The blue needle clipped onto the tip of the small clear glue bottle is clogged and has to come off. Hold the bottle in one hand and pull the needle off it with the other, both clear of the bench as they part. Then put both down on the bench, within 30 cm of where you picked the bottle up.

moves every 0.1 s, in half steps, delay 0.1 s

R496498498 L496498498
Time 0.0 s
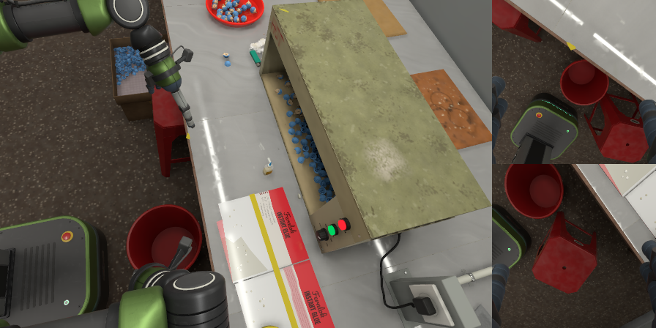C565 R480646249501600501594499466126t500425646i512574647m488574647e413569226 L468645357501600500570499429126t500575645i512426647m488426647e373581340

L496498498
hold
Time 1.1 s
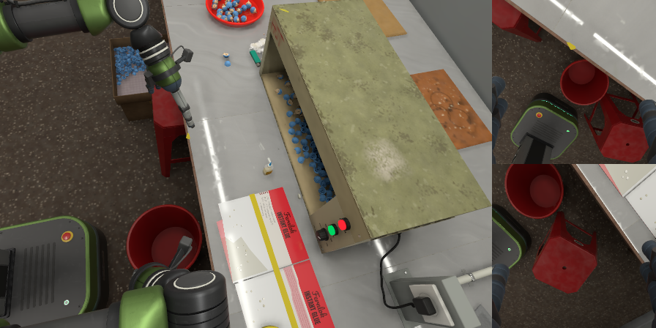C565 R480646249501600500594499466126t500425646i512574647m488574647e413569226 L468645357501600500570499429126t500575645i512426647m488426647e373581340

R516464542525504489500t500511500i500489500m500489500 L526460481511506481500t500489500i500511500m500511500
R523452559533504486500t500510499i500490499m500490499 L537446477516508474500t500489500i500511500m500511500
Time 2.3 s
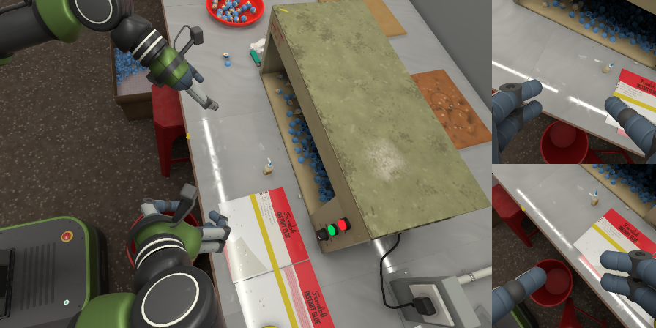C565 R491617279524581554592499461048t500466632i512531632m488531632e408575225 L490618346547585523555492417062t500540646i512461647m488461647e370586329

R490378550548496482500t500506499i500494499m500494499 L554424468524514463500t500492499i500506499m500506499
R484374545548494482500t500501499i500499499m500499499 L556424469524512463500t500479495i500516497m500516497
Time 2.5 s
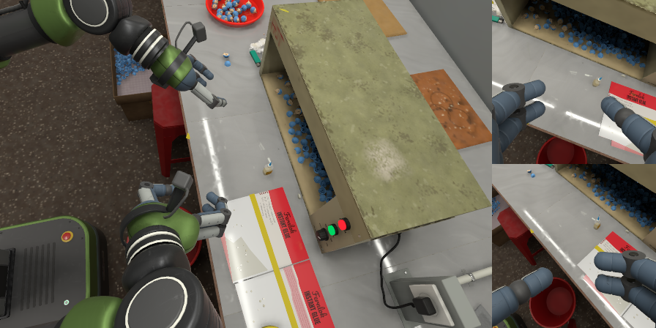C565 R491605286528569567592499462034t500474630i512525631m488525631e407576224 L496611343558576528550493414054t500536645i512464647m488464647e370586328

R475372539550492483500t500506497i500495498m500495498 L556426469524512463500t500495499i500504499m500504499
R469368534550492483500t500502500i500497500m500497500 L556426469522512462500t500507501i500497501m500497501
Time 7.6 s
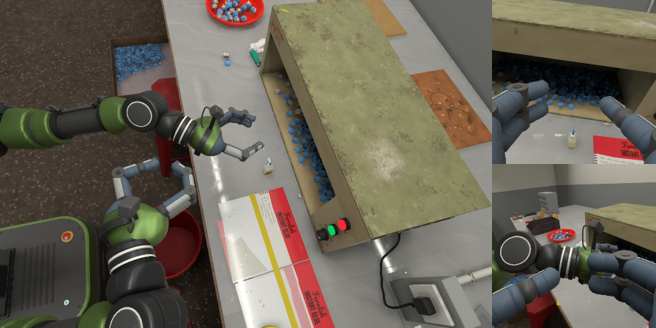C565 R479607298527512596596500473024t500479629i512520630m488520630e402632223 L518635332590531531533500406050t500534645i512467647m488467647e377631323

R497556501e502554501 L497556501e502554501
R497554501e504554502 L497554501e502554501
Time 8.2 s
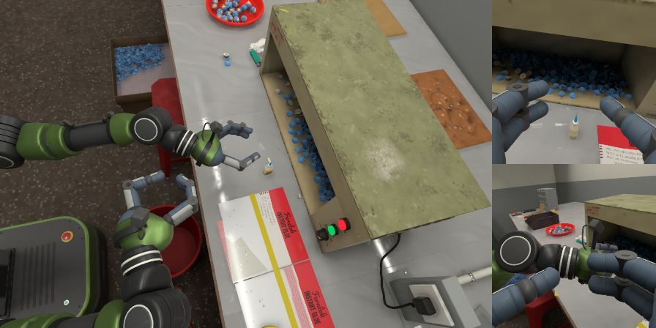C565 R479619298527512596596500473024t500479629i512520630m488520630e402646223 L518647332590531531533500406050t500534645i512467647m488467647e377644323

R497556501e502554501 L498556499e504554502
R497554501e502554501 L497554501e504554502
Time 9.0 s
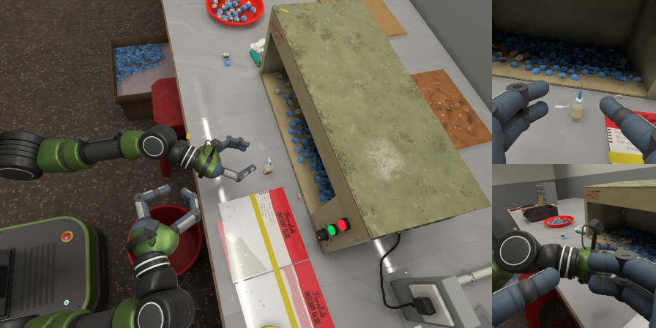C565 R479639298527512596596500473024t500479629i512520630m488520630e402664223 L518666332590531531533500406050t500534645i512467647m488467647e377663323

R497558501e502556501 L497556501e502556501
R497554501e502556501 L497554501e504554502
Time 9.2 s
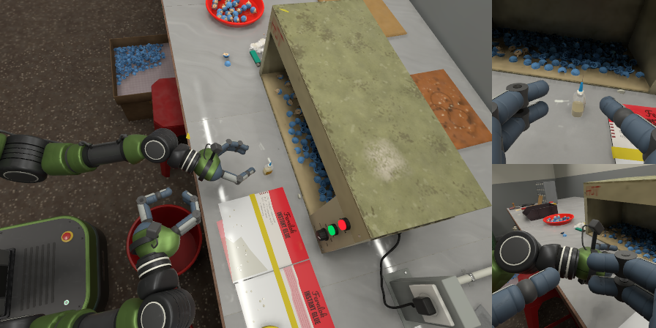C565 R479642298527512596596500473024t500479629i512520630m488520630e402669223 L518670332590531531533500406050t500534645i512467647m488467647e377667323

R498548499e504554502 L498548499e504554502
R496540498e506548501 L498540499e504550500
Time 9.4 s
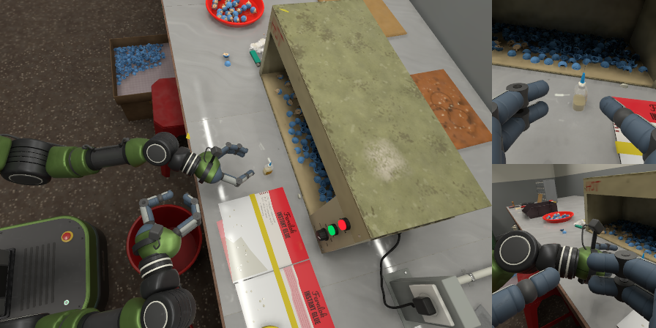C565 R479648298527512596596500473024t500479629i512520630m488520630e402673223 L518676332590531531533500406050t500534645i512467647m488467647e377672323

R498532499e506538501 L498530499e504540500
R497522501e504526502 L498522499e504526502
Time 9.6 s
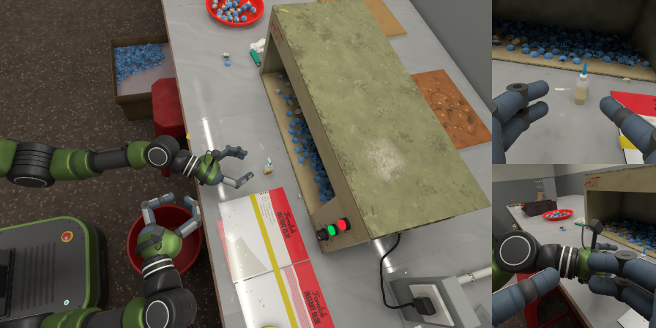C565 R479651298527512596596500473024t500479629i512520630m488520630e402678223 L518679332590531531533500406050t500534645i512467647m488467647e377676323

R497514501
hold
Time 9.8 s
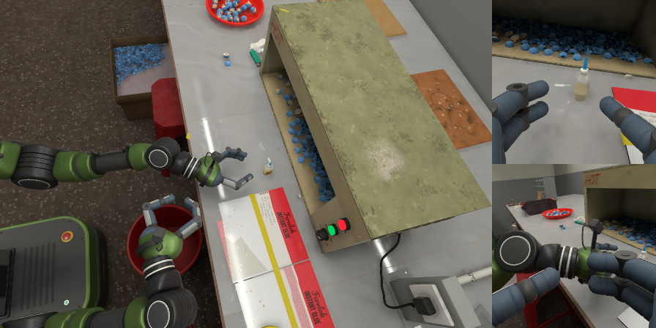C565 R479654298527512596596500473024t500479629i512520630m488520630e403680223 L518682332590531531533500406050t500534645i512467647m488467647e377679323

hold
hold
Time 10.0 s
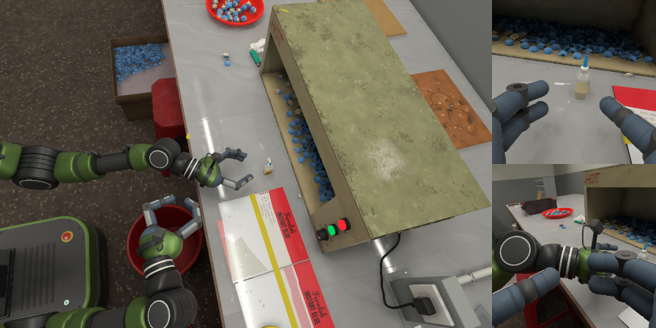C565 R479655298527512596596500473024t500479629i512520630m488520630e402681223 L518682332590531531533500406050t500534645i512467647m488467647e377680323

R498500499
hold
L497500501
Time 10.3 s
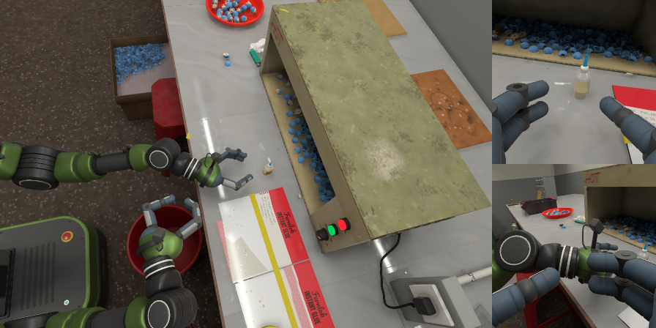C565 R479655298527512596596500473024t500479629i512520630m488520630e402681223 L518682332590531531533500406050t500534645i512467647m488467647e377680323

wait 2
R497496501e506504501 L498498499e504506502
Re508512502 Le506514501
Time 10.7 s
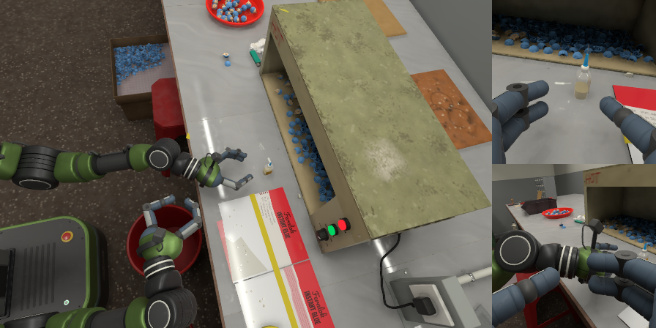C565 R479655298527512596596500473024t500479629i512520630m488520630e402681223 L518683332590531531533500406050t500534645i512467647m488467647e377680323

Re512520503 L498496499e508524502
Re514526502 Le510530502
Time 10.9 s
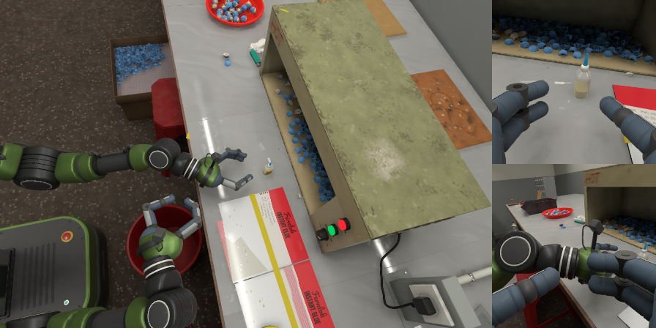C565 R479655298527512596596500473024t500479629i512520630m488520630e403682223 L518683332590531531533500406050t500534645i512467647m488467647e377681323

Re516528503 Le510534502
R498498499e518530504 Le511536501
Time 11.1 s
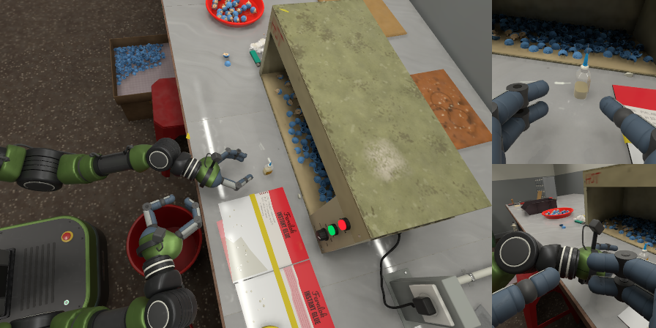C565 R479655298527512596596500473024t500479629i512520630m488520630e404684224 L518683332590531531533500406050t500534645i512467647m488467647e378683323

R498498499e516528503 Le511534501
Re514524502 L498500499e510530502
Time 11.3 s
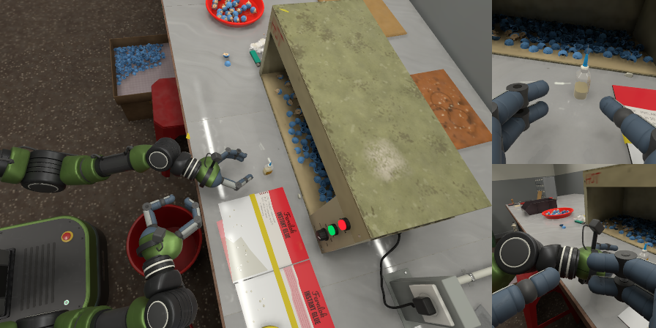C565 R479655298527512596596500473024t500479629i512520630m488520630e405687224 L518682332590531531533500406050t500534645i512467647m488467647e379686323

R498500499 Le508522502
hold
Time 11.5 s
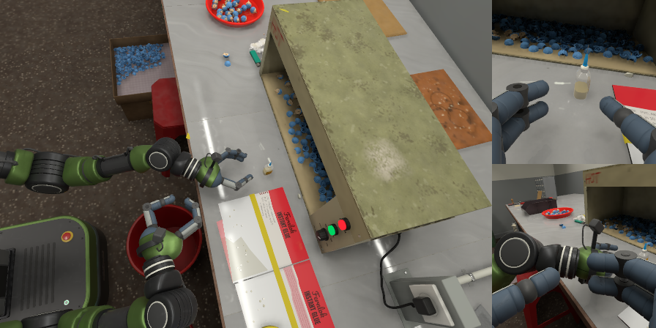C565 R479655298527512596596500473024t500479629i512520630m488520630e406689224 L518682332590531531533500406050t500534645i512467647m488467647e380689323

hold
hold
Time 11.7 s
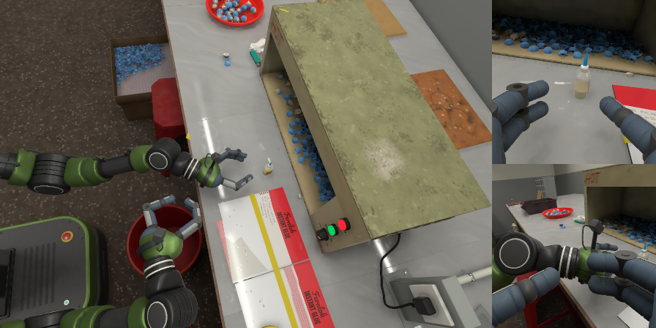C565 R479655298527512596596500473024t500479629i512520630m488520630e407690224 L518683332590531531533500406050t500534645i512467647m488467647e380691323

hold
L509508500501502498500t500496500i500505500m500505500
L523516497
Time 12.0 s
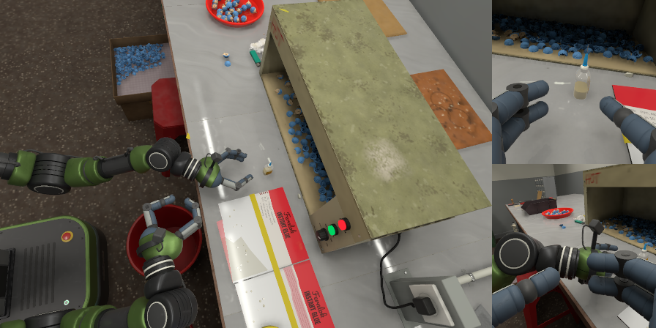C565 R479655298527512596596500473024t500479629i512520630m488520630e407690224 L518683332590531531533500406050t500534645i512467647m488467647e380691323

L540526499t500496500i500505500m500505500
L554532498500502500500t500496500i500504500m500504500
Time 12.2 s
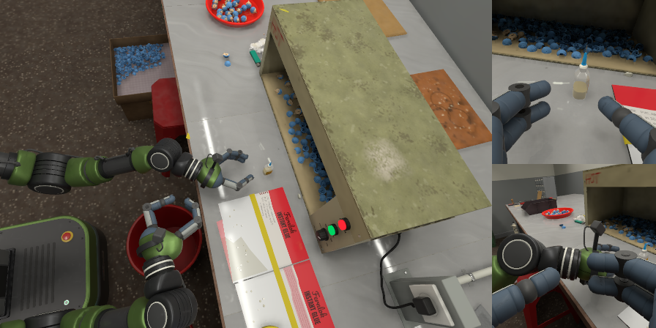C565 R479655298527512596596500473024t500479629i512520630m488520630e407690224 L520684331590531531532500405045t500532645i512470647m488470647e381690323

L557532504502502501500
L557526511t500488497i500510498m500510498
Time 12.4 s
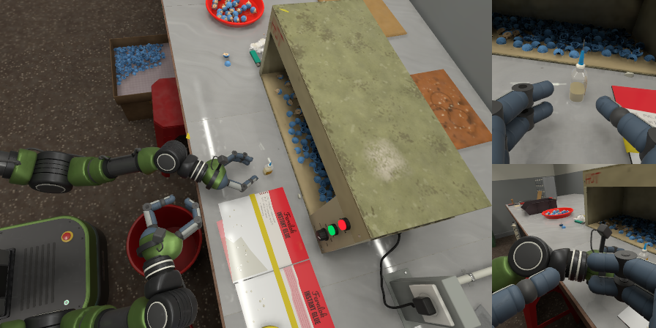C565 R479655298527512596596500473024t500479629i512520630m488520630e407690224 L524686331590531531532500405041t500530645i512472647m488472647e383687323

L551520514t500497499i500503499m500503499
L543516516t500490498i500508498m500508498
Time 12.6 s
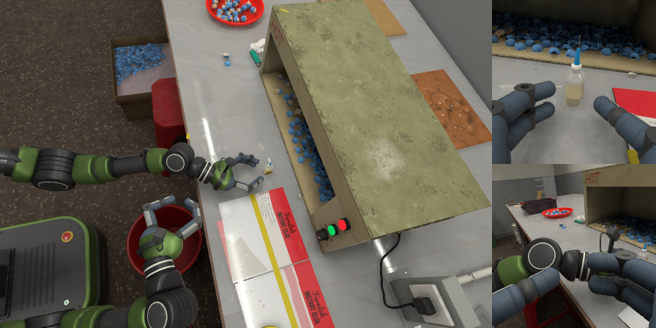C565 R479655298527512596596500473024t500479629i512520630m488520630e407690224 L529689332590531530532500405034t500526645i512475646m488475646e387682324

L534510511t500499502i500503501m500503501
L524506509
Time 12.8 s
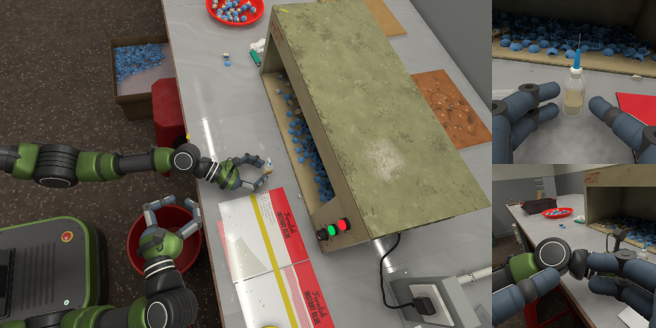C565 R479655298527512596596500473024t500479629i512520630m488520630e407690224 L533690333590530530532501405027t500523644i512479645m488479645e391677325

L513504506t500499502i500502502m500502502
Lt500496501i500504501m500504501
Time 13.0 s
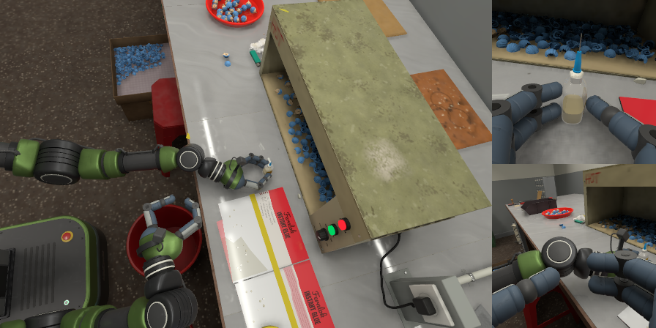C565 R479655298527512596596500473024t500479629i512520630m488520630e407690224 L536691334590530530531501405023t500521645i512481646m488481646e393673325

Lt500495500i500505500m500505500
Lt500499500i500506500m500506500
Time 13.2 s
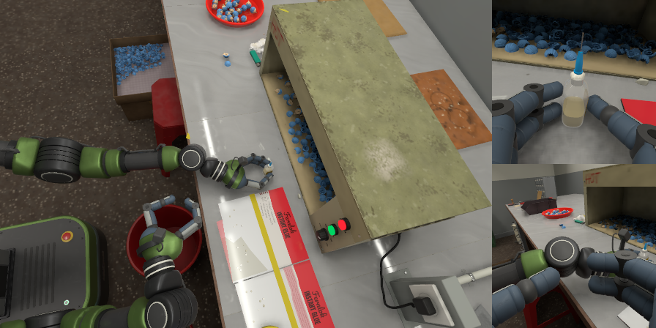C565 R479655298527512596596500473024t500479629i512520630m488520630e407690224 L537692334590531530532501405021t500520646i512482647m488482647e394671325

Lt500492496i500507497m500507497
Lt500481491i500514494m500514494
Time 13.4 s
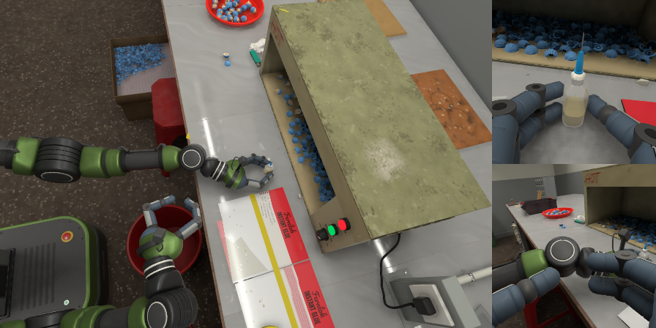C565 R479655298527512596596500473024t500479629i512520630m488520630e407690224 L537692334590531530532501405019t500519646i512483647m488483647e394671326

Lt500471485i500521490m500520490
L496496498i500521490m500521490
